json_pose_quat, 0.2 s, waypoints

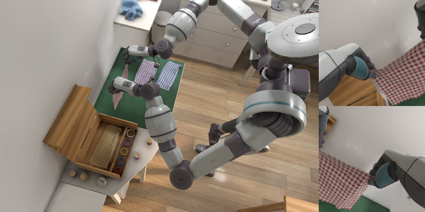R 796 -77 279, 47 6 -88, 88 7 48, 0, tips 21 48 154, 30 63 155, 6 61 155. L 786 143 282, 48 -1 -87, -87 0 -48, 0, tips 21 -50 155, 30 -67 156, 6 -62 156. Base. Camera 440 741 1328, 7 -49 -87, -95 -29 9
{"right": {"position": [0.796, -0.077, 0.279], "rotation": [0.158, 0.655, 0.715, 0.189], "gripper": 0.000, "thumb": [0.021, 0.048, 0.154], "index": [0.030, 0.063, 0.155], "middle": [0.006, 0.061, 0.155]}, "left": {"position": [0.786, 0.143, 0.282], "rotation": [0.174, -0.683, 0.686, -0.180], "gripper": 0.000, "thumb": [0.021, -0.050, 0.155], "index": [0.030, -0.067, 0.156], "middle": [0.006, -0.062, 0.156]}, "base": [0.000, 0.000, 0.000]}

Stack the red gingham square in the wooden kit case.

{"right": {"position": [0.796, -0.077, 0.259], "rotation": [0.158, 0.654, 0.714, 0.191], "thumb": [0.022, 0.060, 0.151], "index": [0.029, 0.055, 0.153], "middle": [0.006, 0.058, 0.153]}, "left": {"position": [0.786, 0.143, 0.261], "rotation": [0.179, -0.679, 0.690, -0.174], "thumb": [0.022, -0.064, 0.151], "index": [0.029, -0.058, 0.153], "middle": [0.006, -0.058, 0.154]}}
